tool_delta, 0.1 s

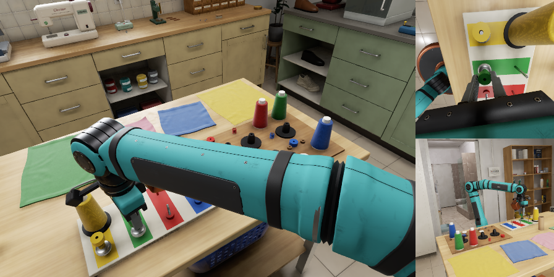R -202 505 339, 0 100 0, -66 0 75, 27. Camera 579, -3 63 78, 100 6 0

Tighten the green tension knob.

R500500500500500568491
